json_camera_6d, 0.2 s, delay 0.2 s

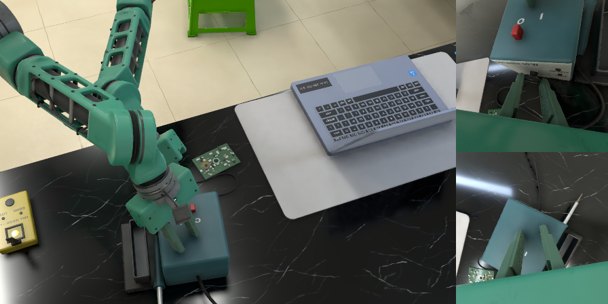R -72 160 896, 31 75 58, -64 61 -45, 30. L -82 98 1008, 54 79 29, -83 44 35, 29. Base. Camera 920, 3 -58 -82
{"right": {"position": [-0.072, 0.160, 0.896], "rotation": [0.700, 0.236, -0.674, -0.645, 0.615, -0.455], "gripper": 0.030}, "left": {"position": [-0.082, 0.098, 1.008], "rotation": [-0.149, 0.424, -0.893, -0.829, 0.438, 0.346], "gripper": 0.029}, "base": [0.000, 0.000, 0.000]}

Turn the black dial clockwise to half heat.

{"right": {"position": [-0.075, 0.164, 0.906], "rotation": [0.705, 0.245, -0.666, -0.643, 0.616, -0.454], "gripper": 0.030}, "left": {"position": [-0.082, 0.096, 1.007], "rotation": [-0.294, 0.510, -0.808, -0.624, 0.538, 0.567], "gripper": 0.021}, "base": [0.000, 0.000, 0.000]}
